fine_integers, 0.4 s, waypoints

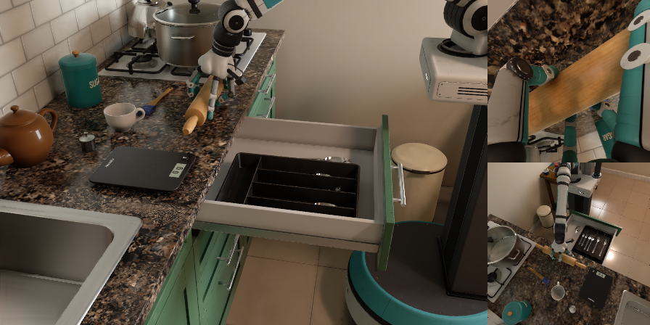R 775 239 205, 34 1 -94, 94 3 35, 53, tips 0 -34 146, 104 -36 136, 18 30 146, -18 30 146, -105 -37 135. Camera 376 1493 788, 19 -83 -52, -98 -22 -1
77502,23884,20539,19981,20640,3656,5337,0,-3403,14557,10443,-3597,13614,1782,3016,14582,-1794,3004,14569,-10538,-3660,13521

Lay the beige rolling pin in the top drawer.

73134,22763,21795,18115,23143,2927,3830,0,-295,12807,9792,-3183,14045,737,165,13177,-798,205,13169,-9976,-3250,13993
